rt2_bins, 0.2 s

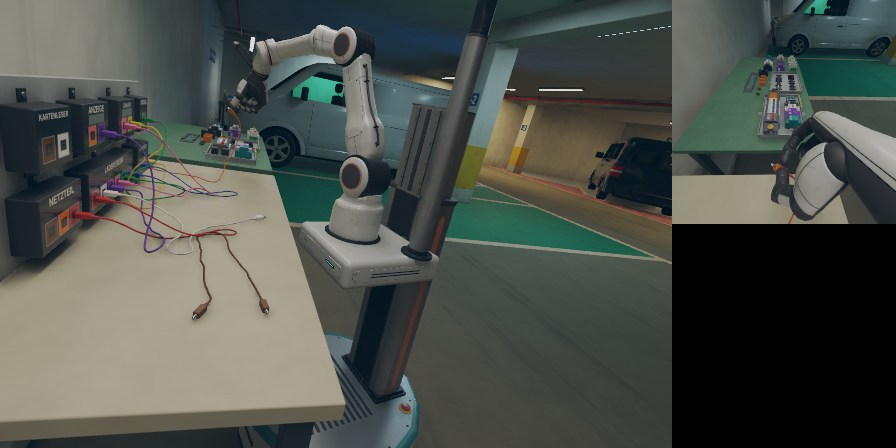R 282 -692 1104, 48 -17 -86, -54 -83 -14, 0, tips 25 51 156, 28 77 156, 9 64 89, -15 62 79, -32 60 72. Base. Camera 639 824 1210, -50 -81 -31, -86 47 18

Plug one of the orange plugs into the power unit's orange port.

0 95 138 141 129 129 123 255 128 128 128 128 128 128 128 128 128 128 128 128 128 128 128 128 128 128
